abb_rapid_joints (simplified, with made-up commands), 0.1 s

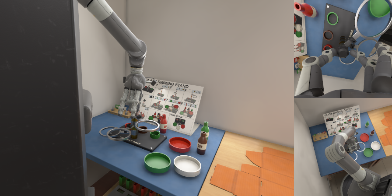R joints -3 42 -58 123 39 52 110, 369 -312 184, 0 0 -100, -83 55 0, 41, tips 0 -33 176, 30 102 172, 0 32 178, -30 107 171. Torso joints 882. Base. Camera -484 -129 499, 92 -26 -29, -26 -96 5
MoveAbsJ [-3.4,41.8,-57.7,123.5,39.2,52.3,110.2], v10, fine, tool0;
g_MoveTo 41.1;
Set_thumb [0.0,-32.9,175.9];
Set_index [30.3,102.2,172.4];
Set_middle [0.0,31.5,177.8];
Set_ring [-30.3,106.9,170.9];
Set_torso [882.5];
Set_base [0.0,0.0,0.0];

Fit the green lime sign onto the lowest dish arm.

MoveAbsJ [-4.1,41.1,-58.7,123.5,38.0,53.0,110.6], v40, fine, tool0;
g_MoveTo 44.8;
Set_thumb [0.0,-35.9,175.1];
Set_index [30.3,118.2,162.4];
Set_middle [0.0,32.9,178.0];
Set_ring [-30.3,116.9,163.9];
Set_base [-0.1,0.0,0.0];
